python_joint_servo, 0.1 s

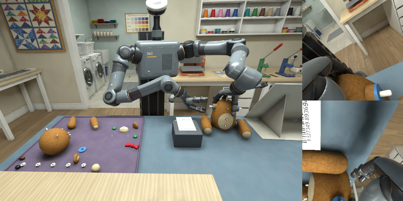R joints 25 28 -53 127 43 -55 -143, 453 146 118, 57 82 -4, -46 28 -84, 96, tips 17 -10 123, 29 102 125, 6 106 125, -13 40 67. L joints 82 60 -83 90 121 -108 -134, 507 246 111, -2 4 -100, 100 -3 -2, 95, tips 11 10 122, 28 -99 125, 6 -103 125, -17 -98 121. Torso joints 625. Base. Camera 1068 -289 469, -88 21 -42, 24 97 -2
right.servo_j([0.436, 0.485, -0.922, 2.214, 0.750, -0.961, -2.503])
right.gripper.move(0.096)
right.move_thumb(0.017, -0.010, 0.123)
right.move_index(0.029, 0.102, 0.125)
right.move_middle(0.006, 0.106, 0.125)
right.move_ring(-0.013, 0.040, 0.067)
left.servo_j([1.433, 1.046, -1.448, 1.566, 2.113, -1.890, -2.335])
left.gripper.move(0.095)
left.move_thumb(0.011, 0.010, 0.122)
left.move_index(0.028, -0.099, 0.125)
left.move_middle(0.006, -0.103, 0.125)
left.move_ring(-0.017, -0.098, 0.121)
torso.move(0.625)
base.move(0.000, 0.000, 0.000)

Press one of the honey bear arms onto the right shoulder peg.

right.servo_j([0.371, 0.546, -0.856, 2.298, 0.781, -1.015, -2.447])
right.gripper.move(0.072)
right.move_thumb(0.017, 0.005, 0.123)
right.move_index(0.028, 0.091, 0.125)
right.move_middle(0.006, 0.093, 0.125)
right.move_ring(-0.013, 0.040, 0.066)
left.servo_j([1.435, 1.050, -1.446, 1.572, 2.114, -1.888, -2.331])
left.gripper.move(0.080)
left.move_thumb(0.016, -0.041, 0.123)
left.move_index(0.024, -0.062, 0.125)
left.move_middle(0.006, -0.084, 0.125)
left.move_ring(-0.014, -0.090, 0.122)
